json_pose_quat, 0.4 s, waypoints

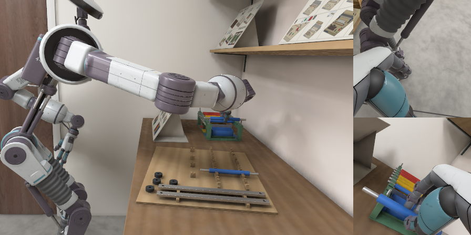R 803 -242 980, 14 35 -93, 36 86 38, 12, tips 21 42 153, 34 74 155, 9 74 155. L -4 355 619, -53 33 -78, -1 92 40, 119, tips 21 14 152, 30 -130 154, 6 -130 154. Base. Camera -14 -1360 1280, 42 88 -23, 91 -42 6
{"right": {"position": [0.803, -0.242, 0.980], "rotation": [0.035, 0.192, 0.963, 0.188], "gripper": 0.012, "thumb": [0.021, 0.042, 0.153], "index": [0.034, 0.074, 0.155], "middle": [0.009, 0.074, 0.155]}, "left": {"position": [-0.004, 0.355, 0.619], "rotation": [0.268, 0.061, -0.942, -0.193], "gripper": 0.119, "thumb": [0.021, 0.014, 0.152], "index": [0.030, -0.130, 0.154], "middle": [0.006, -0.130, 0.154]}, "base": [0.000, 0.000, 0.000]}

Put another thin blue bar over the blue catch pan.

{"right": {"position": [0.858, -0.152, 0.990], "rotation": [0.042, 0.181, 0.956, 0.226], "gripper": 0.000, "thumb": [0.023, 0.061, 0.146], "index": [0.033, 0.065, 0.152], "middle": [0.008, 0.065, 0.151]}}
